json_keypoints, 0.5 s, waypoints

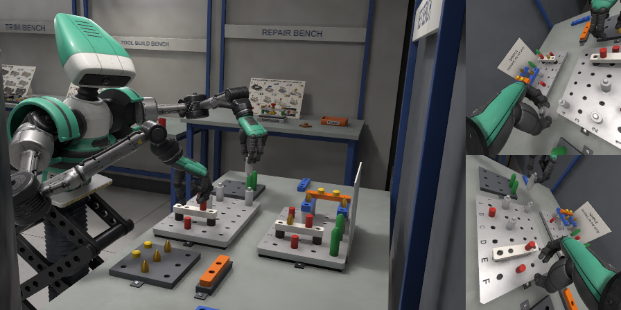R 516 -173 97, 2 1 -100, 73 69 2, 31, tips 15 24 124, 24 70 125, 7 70 125, -10 40 65, -21 40 58. L 587 134 149, 0 0 -100, -79 61 0, 17, tips 14 -29 124, 24 -60 125, 6 -62 126, -10 -43 56, -22 -42 51. Base. Camera 953 -1227 504, -29 93 -24, 95 30 4
{"right": {"points": [513.8, -174.6, 217.2, 497.4, -190.3, 96.7, 534.4, -155.4, 97.8], "thumb": [14.6, 24.1, 123.8], "index": [23.8, 69.8, 124.9], "middle": [6.8, 70.1, 124.8], "ring": [-9.7, 40.3, 64.8], "little": [-21.4, 39.7, 58.1]}, "left": {"points": [587.2, 133.9, 268.7, 572.4, 145.5, 148.7, 601.7, 122.7, 148.6], "thumb": [14.3, -28.9, 124.2], "index": [24.0, -59.8, 125.5], "middle": [5.7, -62.4, 125.6], "ring": [-9.7, -43.2, 55.6], "little": [-22.0, -41.7, 50.9]}, "base": [0.0, 0.0, 0.000]}

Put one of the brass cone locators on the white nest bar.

{"right": {"points": [498.3, -312.9, 183.5, 486.4, -327.9, 62.3, 514.5, -285.6, 65.0], "thumb": [14.7, 23.9, 123.8], "index": [23.7, 69.9, 124.9], "middle": [6.8, 70.2, 124.8], "ring": [-9.7, 40.4, 66.2], "little": [-20.9, 38.7, 60.0]}, "left": {"points": [597.4, 1.8, 228.3, 589.1, 8.5, 108.3, 606.6, -5.0, 108.3], "thumb": [15.2, -40.0, 121.2], "index": [22.8, -54.1, 123.6], "middle": [5.7, -56.2, 123.3], "ring": [-9.8, -43.4, 55.4], "little": [-21.7, -41.7, 50.9]}}
